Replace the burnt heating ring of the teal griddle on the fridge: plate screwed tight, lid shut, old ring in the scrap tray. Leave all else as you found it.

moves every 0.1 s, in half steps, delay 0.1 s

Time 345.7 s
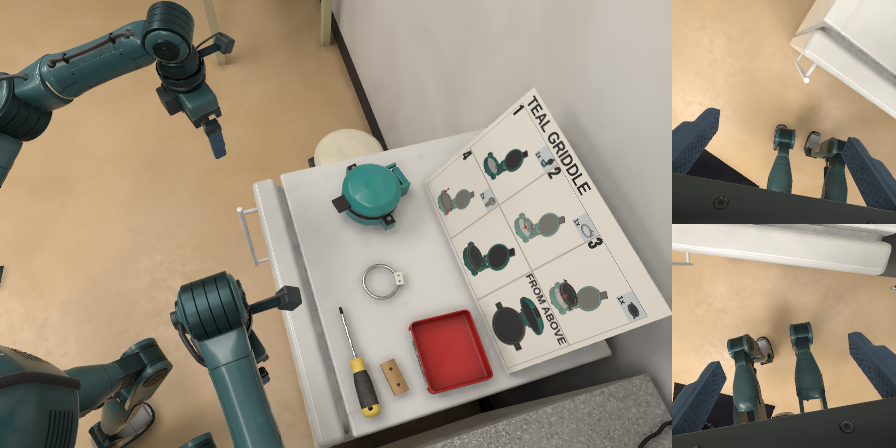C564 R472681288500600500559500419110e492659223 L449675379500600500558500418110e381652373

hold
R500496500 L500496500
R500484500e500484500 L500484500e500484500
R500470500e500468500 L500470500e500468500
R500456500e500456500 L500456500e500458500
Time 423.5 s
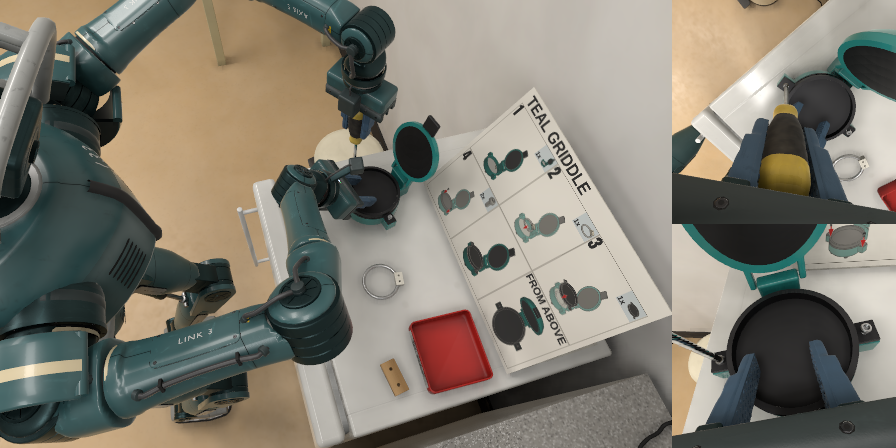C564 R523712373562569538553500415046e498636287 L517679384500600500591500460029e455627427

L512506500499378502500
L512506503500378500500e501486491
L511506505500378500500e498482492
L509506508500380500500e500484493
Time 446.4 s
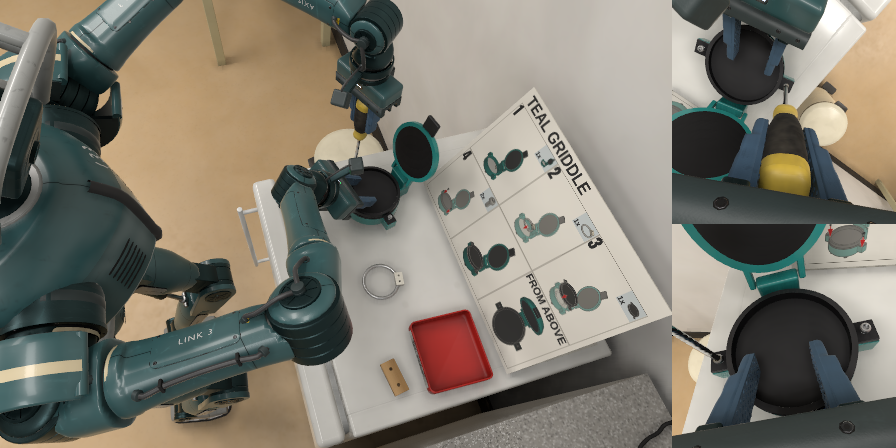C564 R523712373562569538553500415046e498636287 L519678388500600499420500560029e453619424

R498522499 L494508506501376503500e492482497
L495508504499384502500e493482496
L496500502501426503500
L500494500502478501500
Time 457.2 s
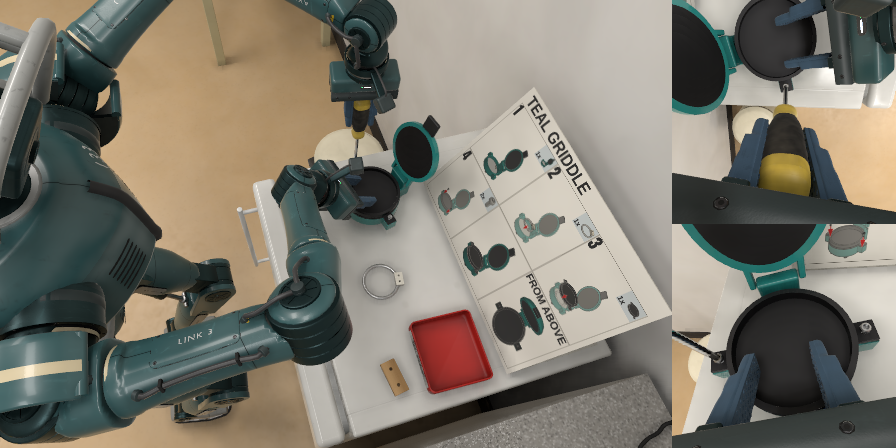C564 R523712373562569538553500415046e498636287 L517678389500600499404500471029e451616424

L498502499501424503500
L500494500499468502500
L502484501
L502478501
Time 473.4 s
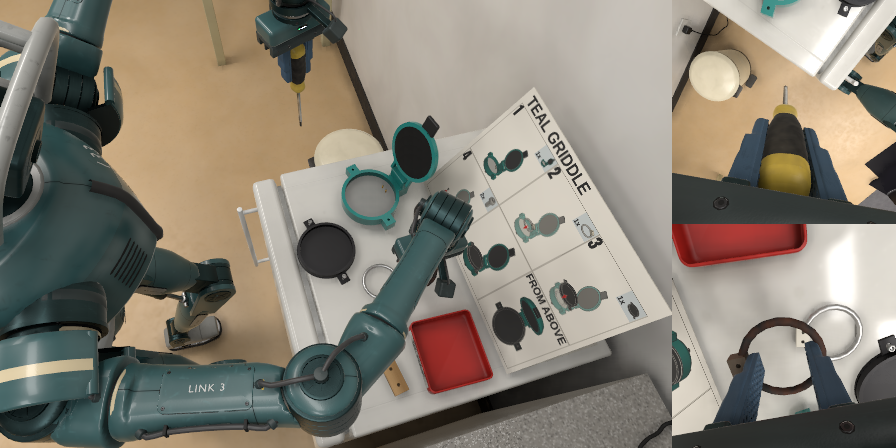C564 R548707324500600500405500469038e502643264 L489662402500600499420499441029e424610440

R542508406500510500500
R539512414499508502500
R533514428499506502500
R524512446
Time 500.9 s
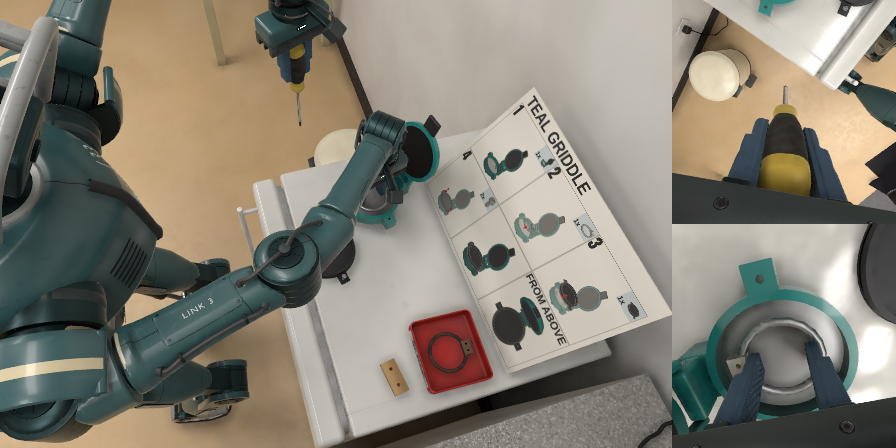C564 R527718372500600500415500448038e490653307 L489661402500600499420499441029e424610440

R500506496
R498506496
hold
R496506495
R494506494
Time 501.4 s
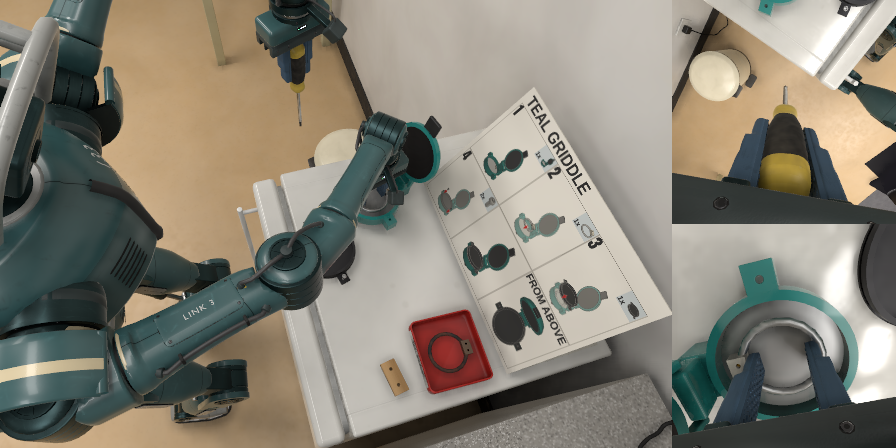C564 R527718372500600500415500448038e491652307 L489662402500600499420499441029e424610440

R493506493
R491506495
R492506497
R492506497
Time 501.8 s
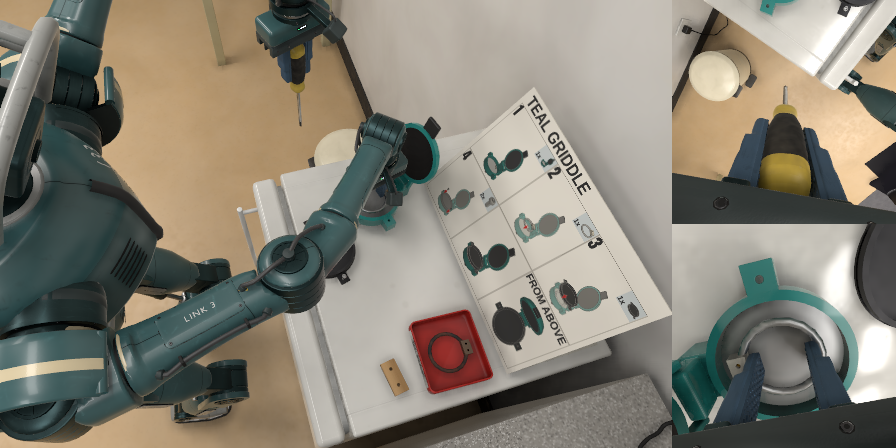C564 R526718372500600500414500448038e492652306 L489662402500600499420499441029e424610440

R489506498
hold
R490506501
R489506503
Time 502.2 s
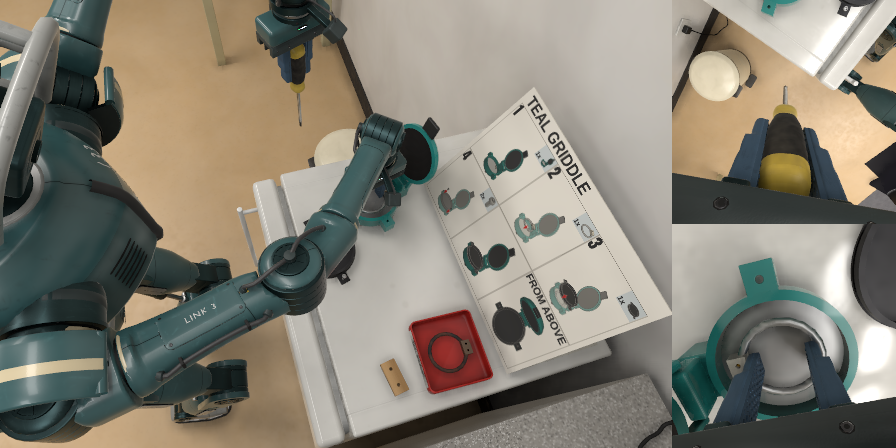C564 R526718372500600500414500449038e492652305 L489662402500600499420499441029e424610440

R488506504
hold
R489506507
R488506509
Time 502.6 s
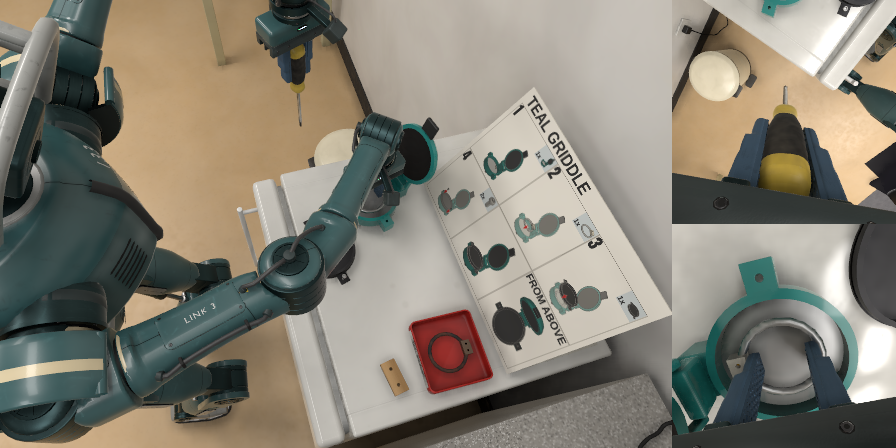C564 R525718372500600500414500449038e492652305 L489662402500600499420499441029e424610440

hold
R492506509
R499506506
R501506506
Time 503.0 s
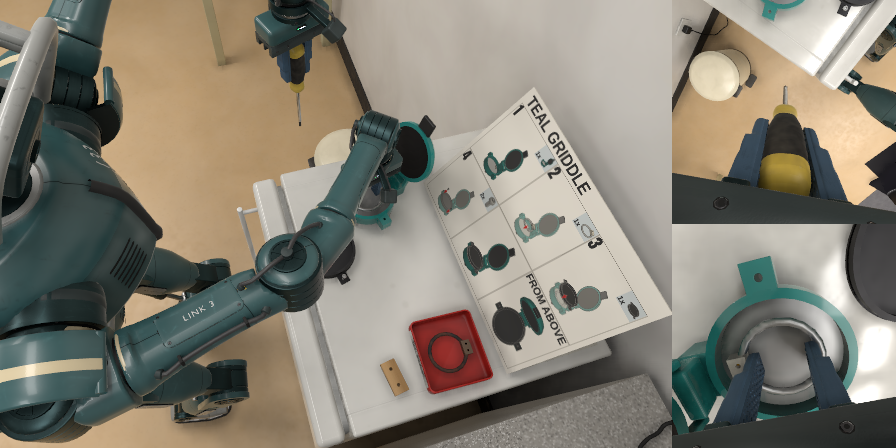C564 R524718373500600499414500449038e491652307 L489661402500600500420499441029e424610440

R504506505
R506506506
R505506503
hold
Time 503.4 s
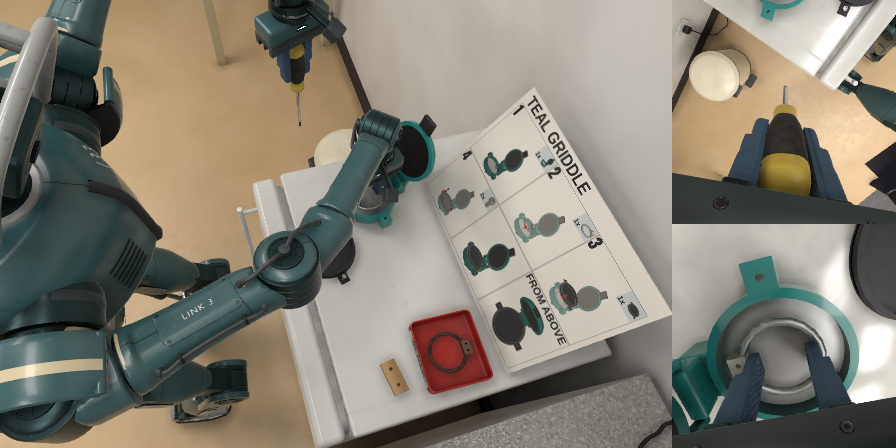C564 R525718374500600500414500448038e490653308 L489662402500600499420499441029e424610440

R499506497500502500500
hold
hold
hold
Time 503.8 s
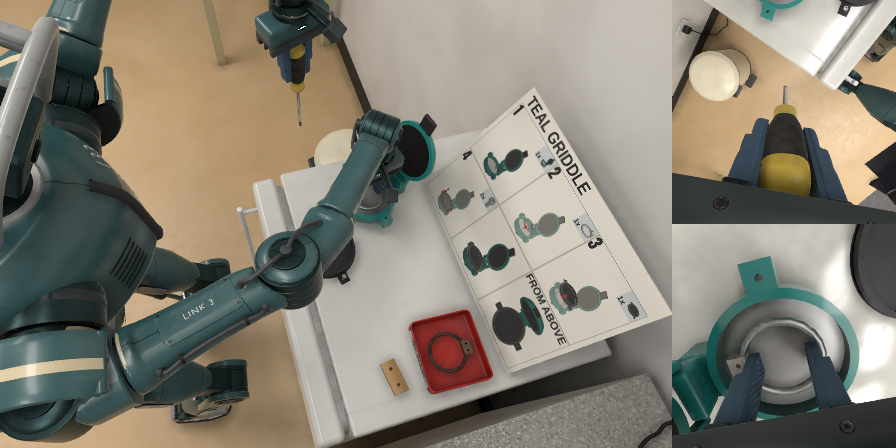C564 R525718374500600500414500449038e491652307 L489662402500600499420499441029e424610440

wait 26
R500506496499500502490
R500506496499500502490
R499506497499500502492
hold
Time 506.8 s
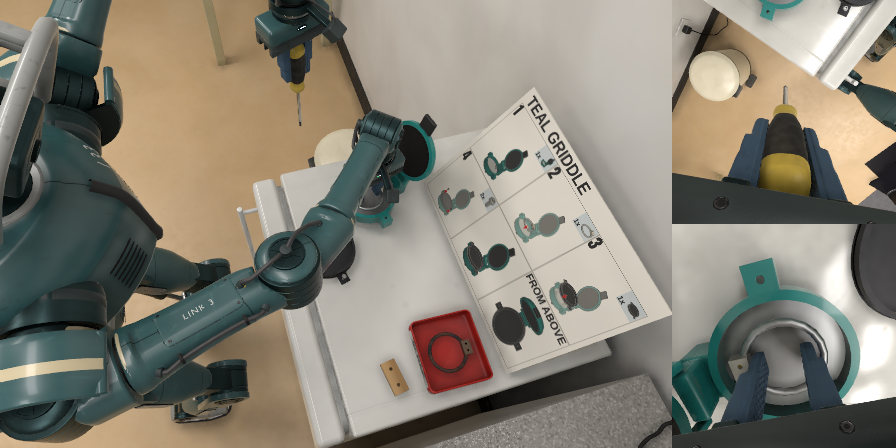C564 R525718373500600500414500449027e491652307 L489662402500600499420499441029e424610440

hold
hold
R497500498
R497488498
R498472499
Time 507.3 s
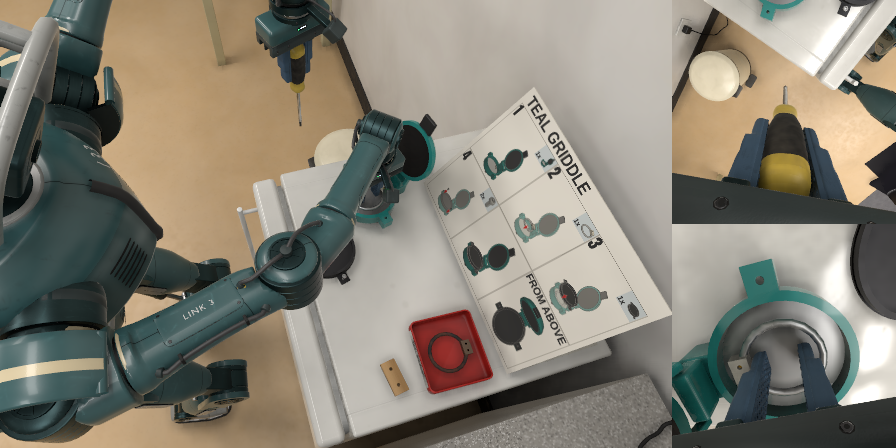C564 R525717373499600500414499449026e491652307 L489662402500600499420499441029e424610440

R500456500
R500452500
R500456500
R500468500
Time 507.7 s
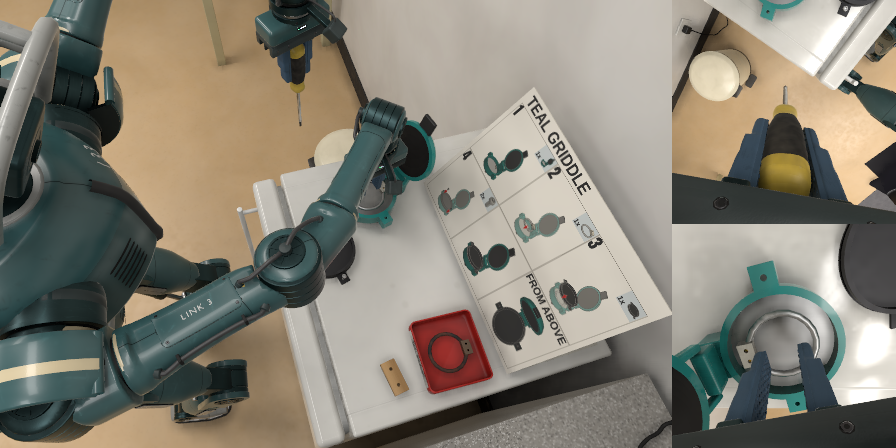C564 R525708373499600500414499449026e491647306 L489662402500600499420499441029e424610440

hold
R500496500
hold
hold
R483500482
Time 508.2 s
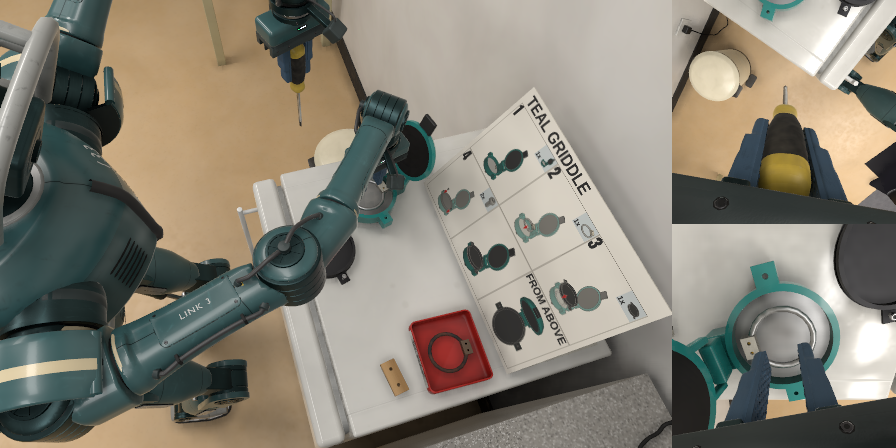C564 R525706373499600500414499449026e491646306 L489662402500600499420499441029e424610440

R463500461
R446500436
R432500423500500500500
R423500415
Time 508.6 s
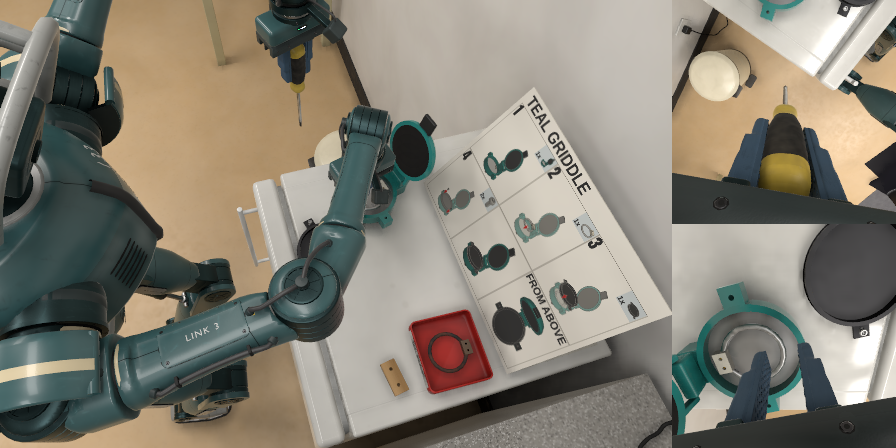C564 R515706362500600500414500449026e499642289 L489662402500600499420499441029e424610440

R420500413
R420502413
R424506418
R438520433
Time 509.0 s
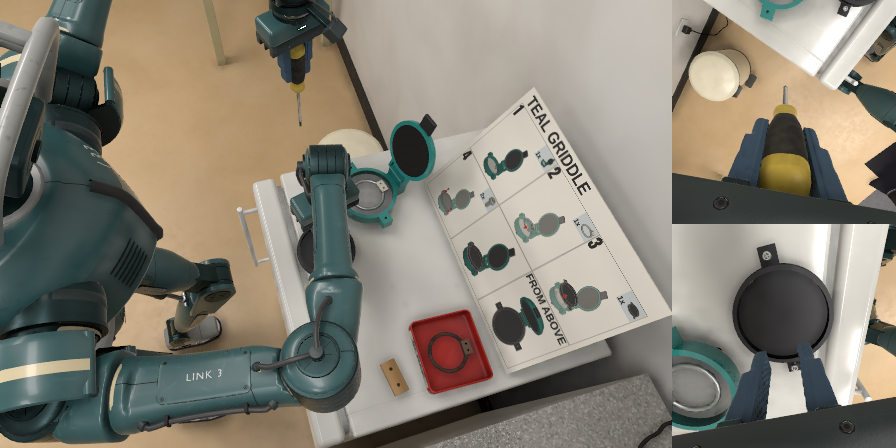C564 R497707342500600500414500449026e502639270 L489662402500600499420499441029e424610440

R453534450
R473544472
R488544485
R496528495
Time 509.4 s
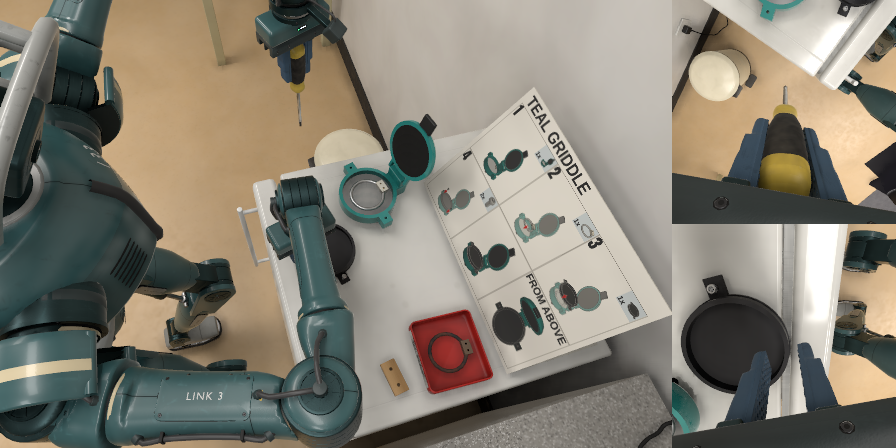C564 R492714337500600500414500449026e502643264 L489662402500600499420499441029e424610440

R498510499500498500500
hold
hold
R501514503
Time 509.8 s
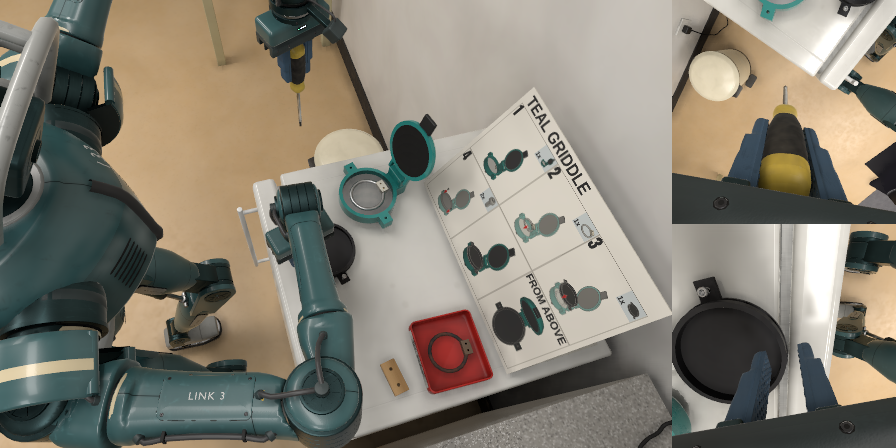C564 R492715337500600500414500448026e502643264 L489662402500600499420499441029e424610440

R501528503498502499500
R501536503e500512514
R501534503
R500520500
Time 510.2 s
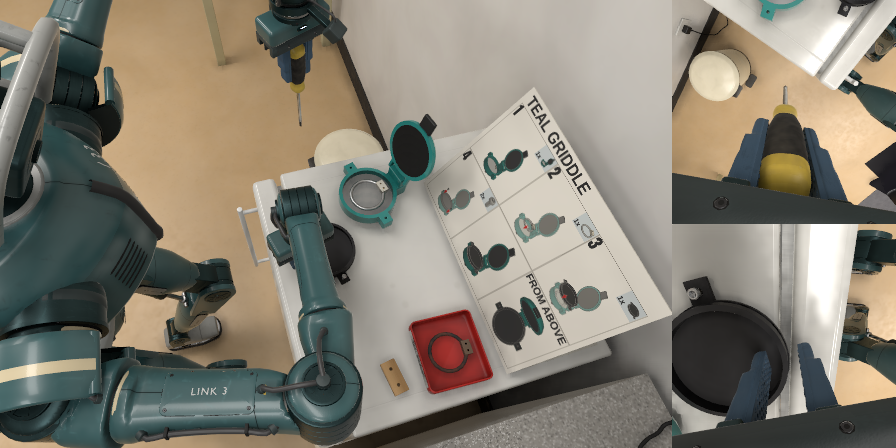C564 R492722338500600499414500449026e502646266 L489662402500600499420499441029e424610440

hold
R500500500
hold
R500500500500500500474
R500500500
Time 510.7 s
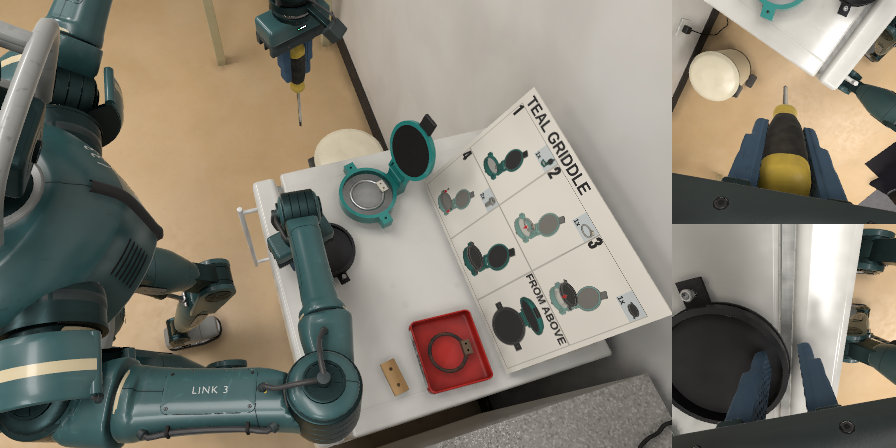C564 R492723338500600499414500449021e502647266 L489662402500600499420499441029e424610440

hold
hold
hold
hold
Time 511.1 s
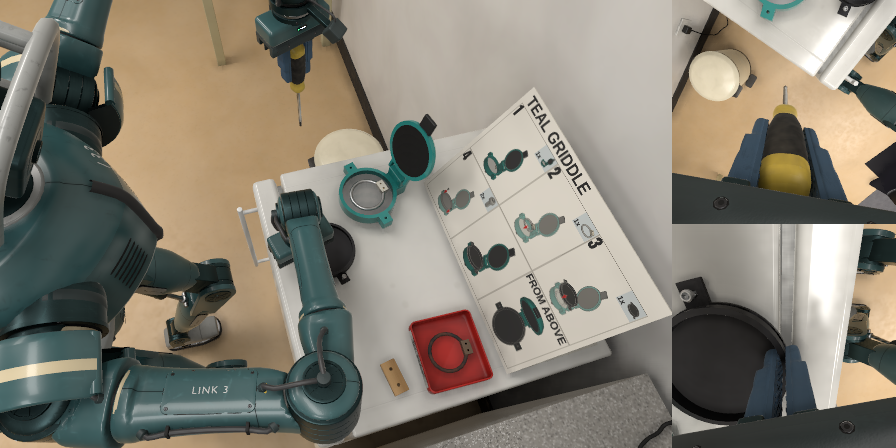C564 R492723338500600499414500449005e502647266 L489662402500600499420499441029e424610440

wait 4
R500498500
R500492500
R500482500
R500470500
R500462500
R500460500
